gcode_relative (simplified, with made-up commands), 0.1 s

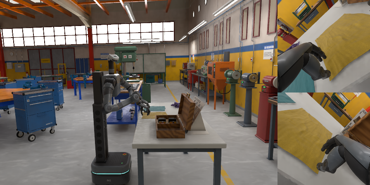R 432 -148 850, 2 0 -100, 100 4 2, 42, tips 17 17 123, 26 76 124, 6 76 124, -13 40 67. L 428 102 845, 2 1 -100, -100 4 -2, 42, tips 17 -18 124, 26 -76 125, 6 -76 125, -13 -40 66. Base. Camera 505 -2377 1429, -6 99 -15, 100 6 -3

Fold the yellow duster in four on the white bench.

T1 G91 G1 X-0.1 Y0.1 Z-0.5 A0.0 B0.0 C0.0 S42.4
T2 G91 G1 X0.0 Y0.0 Z0.0 A0.0 B0.0 C0.0 S41.5
